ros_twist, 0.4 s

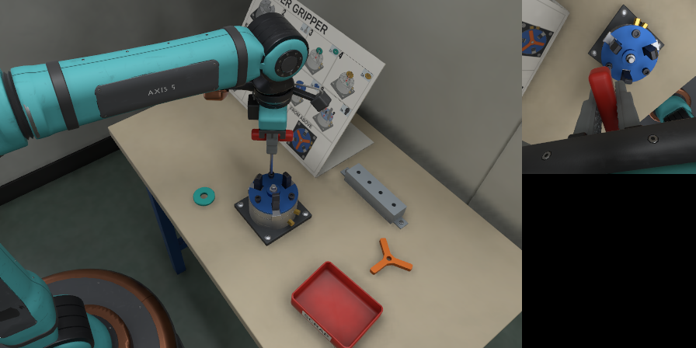R 603 11 185, 0 0 -100, -48 -88 0, 17. Camera 324 -507 840, 27 55 -79, 90 -44 0

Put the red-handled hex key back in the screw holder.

twist: {linear: {x: 0.006, y: -0.003, z: 0.038}, angular: {x: 0.00, y: 0.00, z: -0.04}}
gripper: {position: 0.001}
